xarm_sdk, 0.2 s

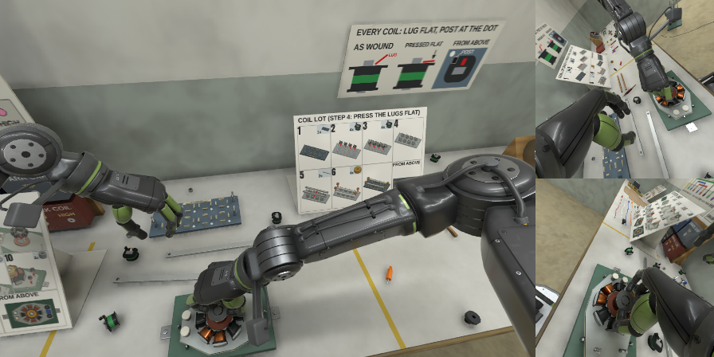R 279 127 863, -6 4 -100, -2 100 4, 21, tips 17 22 107, 17 71 108, 6 45 64, -10 43 56, -22 42 51. L 359 251 1005, -1 1 -100, -36 93 1, 33, tips 15 -23 124, 24 -70 125, 6 -71 125, -10 -40 66, -22 -39 59. Base. Head 6 41. Camera 106 11 1382, 75 7 -66, 10 -100 0
right.set_servo_cartesian([278.7, 127.1, 863.1, 177.4, -3.1, -178.9])
right.set_gripper_position(189)
right.move_thumb(17.2, 21.6, 106.6)
right.move_index(16.7, 71.3, 107.6)
right.move_middle(6.1, 44.7, 63.6)
right.move_ring(-10.1, 42.8, 56.3)
right.move_little(-22.1, 41.8, 50.9)
left.set_servo_cartesian([359.5, 250.5, 1005.4, 179.5, -0.2, -159.1])
left.set_gripper_position(290)
left.move_thumb(14.9, -22.7, 124.3)
left.move_index(24.0, -70.1, 125.0)
left.move_middle(6.4, -70.8, 125.0)
left.move_ring(-9.9, -40.2, 66.1)
left.move_little(-21.5, -38.7, 59.3)
base.move(0.0, 0.0, 0.0)
head.move(5.6, 41.2)

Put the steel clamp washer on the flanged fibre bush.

right.set_servo_cartesian([278.8, 127.0, 860.3, 177.4, -3.2, -178.9])
right.set_gripper_position(53)
right.move_thumb(16.8, 26.0, 105.0)
right.move_index(17.7, 64.8, 105.3)
right.move_middle(6.1, 44.7, 63.5)
right.move_ring(-10.2, 42.9, 56.2)
right.move_little(-21.8, 41.9, 50.8)
left.set_servo_cartesian([359.5, 250.4, 1005.4, 179.5, -0.2, -159.1])
left.set_gripper_position(289)
left.move_thumb(15.0, -22.3, 124.3)
left.move_index(24.0, -70.2, 125.0)
left.move_middle(6.1, -71.4, 124.9)
left.move_ring(-9.9, -40.3, 65.5)
left.move_little(-21.1, -39.0, 58.5)
base.move(0.0, -0.1, 0.0)
head.move(5.8, 41.2)
